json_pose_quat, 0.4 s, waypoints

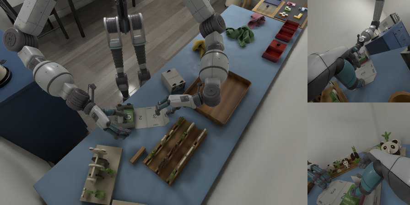R 687 -105 863, 11 83 -55, 98 0 20, 90, tips 21 3 153, 30 113 155, 6 113 154. L 651 99 840, -4 -55 -83, 6 83 -56, 45, tips 21 -26 153, 30 -91 154, 6 -91 155. Base. Camera 1099 -62 1631, -54 13 -83, 23 97 0
{"right": {"position": [0.687, -0.105, 0.863], "rotation": [0.269, -0.588, -0.654, -0.393], "gripper": 0.090, "thumb": [0.021, 0.003, 0.153], "index": [0.030, 0.113, 0.155], "middle": [0.006, 0.113, 0.154]}, "left": {"position": [0.651, 0.099, 0.840], "rotation": [0.013, -0.033, -0.956, 0.290], "gripper": 0.045, "thumb": [0.021, -0.026, 0.153], "index": [0.030, -0.091, 0.154], "middle": [0.006, -0.091, 0.155]}, "base": [0.000, 0.000, 0.000]}

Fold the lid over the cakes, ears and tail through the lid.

{"right": {"position": [0.687, -0.106, 0.859], "rotation": [0.262, -0.585, -0.659, -0.393], "gripper": 0.093, "thumb": [0.009, 0.000, 0.152]}, "left": {"position": [0.651, 0.101, 0.865], "rotation": [0.013, -0.033, -0.956, 0.291], "gripper": 0.047, "thumb": [0.022, -0.024, 0.153]}}
